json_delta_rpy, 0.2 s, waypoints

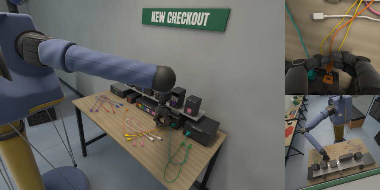R 715 -548 36, 5 -10 -99, -7 99 -10, 0, tips 0 -14 158, 15 4 160, -15 12 160. Base. Camera -145 -1050 787, 68 58 -45, 67 -74 6

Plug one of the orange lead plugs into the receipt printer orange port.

{"arm": {"position": {"x": 5.5, "y": 0.2, "z": -0.2}, "rotation": {"roll": -0.8, "pitch": -0.3, "yaw": 0.7}, "thumb": {"thumb_x": 0.0, "thumb_y": 2.5, "thumb_z": -1.0}, "index": {"index_x": 0.0, "index_y": -1.5, "index_z": -1.1}, "middle": {"middle_x": 0.0, "middle_y": -3.9, "middle_z": -1.8}}}
